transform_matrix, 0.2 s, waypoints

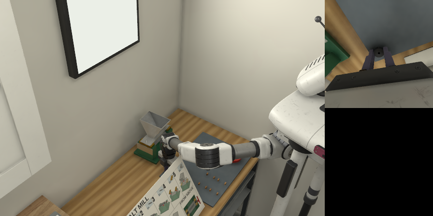R 674 265 30, 0 -1 -100, -100 -5 0, 26. Base. Camera -269 1091 1432, 61 -50 -62, -63 -78 1
matrix: 0.046 -0.999 -0.004 0.674 -0.999 -0.046 -0.008 0.265 0.007 0.004 -1.000 0.030; gripper: 0.026
base: 0.000 0.000 0.000

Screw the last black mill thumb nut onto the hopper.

matrix: 0.046 -0.999 -0.003 0.674 -0.999 -0.046 -0.007 0.265 0.007 0.004 -1.000 0.030; gripper: 0.000
